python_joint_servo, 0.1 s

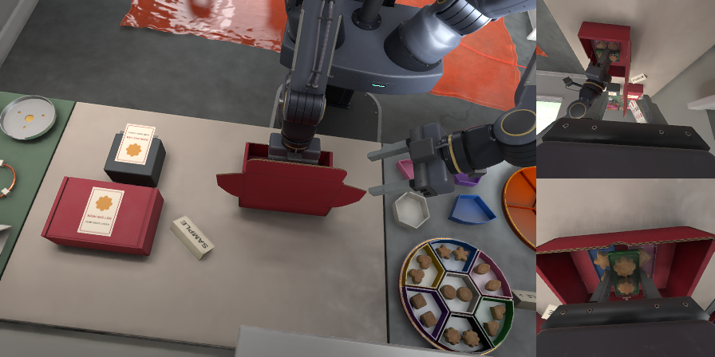R joints -31 47 -32 102 6 26 -3, 515 -151 44, 21 1 -98, -9 100 0, 48. L joints -10 42 3 70 25 62 95, 580 -4 253, 6 -71 -71, 100 9 0, 60. Torso joints 384. Base. Camera 896 -189 811, -43 -1 -90, -17 98 7
right.servo_j([-0.534, 0.819, -0.567, 1.780, 0.101, 0.459, -0.053])
right.gripper.move(0.048)
left.servo_j([-0.171, 0.724, 0.049, 1.225, 0.433, 1.074, 1.663])
left.gripper.move(0.060)
torso.move(0.384)
base.move(0.000, 0.000, 0.000)

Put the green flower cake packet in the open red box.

right.servo_j([-0.516, 0.830, -0.552, 1.782, 0.108, 0.441, -0.062])
right.gripper.move(0.063)
